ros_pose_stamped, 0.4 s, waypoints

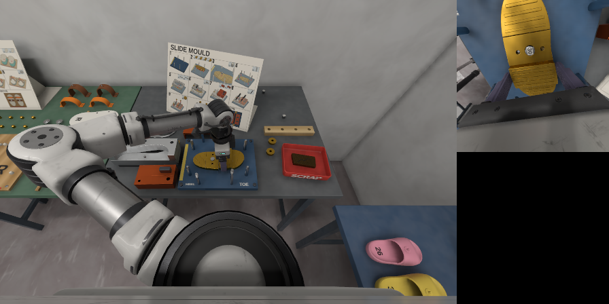R 633 21 27, 0 -2 -100, 100 8 0, 88. Base. Head 0 54. Camera 243 0 608, 58 0 -81, 0 -100 0
pose: {position: {x: 0.6334, y: 0.0207, z: 0.0266}, orientation: {x: 0.679, y: 0.734, z: -0.007, w: 0.008}}
gripper: {position: 0.0879}
base: {forward: 0.0000, left: 0.0000, turn_left: 0.000}
head: {pan: 0.001, tilt: 0.949}

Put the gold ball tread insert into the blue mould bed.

pose: {position: {x: 0.6331, y: 0.0220, z: 0.0179}, orientation: {x: 0.679, y: 0.734, z: -0.008, w: 0.009}}
gripper: {position: 0.0779}
head: {pan: -0.001, tilt: 0.948}
